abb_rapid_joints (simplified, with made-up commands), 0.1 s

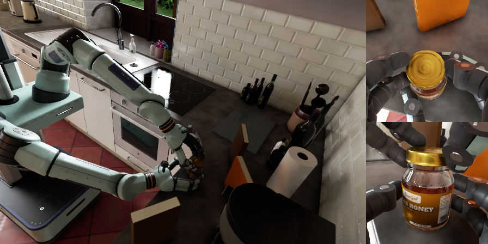R joints 1 92 30 39 68 35 -59, 929 161 858, 61 79 -5, 79 -61 0, 55, tips 0 -39 176, 15 38 178, -15 38 178. L joints -32 68 -50 65 12 21 98, 926 161 913, 71 14 -70, 20 -98 0, 43, tips 0 33 175, 15 -31 177, -15 -34 178. Torso joints 441. Camera 1058 -383 1508, -30 74 -60, 87 47 15
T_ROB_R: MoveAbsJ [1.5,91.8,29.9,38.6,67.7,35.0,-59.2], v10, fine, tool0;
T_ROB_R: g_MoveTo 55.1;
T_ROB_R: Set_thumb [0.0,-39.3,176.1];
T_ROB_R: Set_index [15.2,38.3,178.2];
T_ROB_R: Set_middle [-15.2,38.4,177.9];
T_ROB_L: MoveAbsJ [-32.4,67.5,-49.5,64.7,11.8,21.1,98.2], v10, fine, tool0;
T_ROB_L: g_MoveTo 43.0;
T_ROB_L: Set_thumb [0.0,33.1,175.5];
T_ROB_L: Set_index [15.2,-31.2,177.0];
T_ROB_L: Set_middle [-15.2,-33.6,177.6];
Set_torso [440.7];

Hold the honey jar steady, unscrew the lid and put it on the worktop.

T_ROB_R: MoveAbsJ [1.6,92.0,30.0,38.4,67.9,35.0,-59.2], v30, fine, tool0;
T_ROB_R: g_MoveTo 40.4;
T_ROB_R: Set_thumb [0.0,-10.1,167.6];
T_ROB_R: Set_index [15.2,14.7,172.0];
T_ROB_R: Set_middle [-15.2,15.1,171.9];
T_ROB_L: MoveAbsJ [-35.7,74.4,-59.5,58.9,9.6,30.7,111.0], v400, fine, tool0;
T_ROB_L: g_MoveTo 28.1;
T_ROB_L: Set_thumb [0.0,5.7,165.7];
T_ROB_L: Set_index [15.2,-12.0,171.1];
T_ROB_L: Set_middle [-15.2,-11.1,170.5];
Set_torso [442.1];
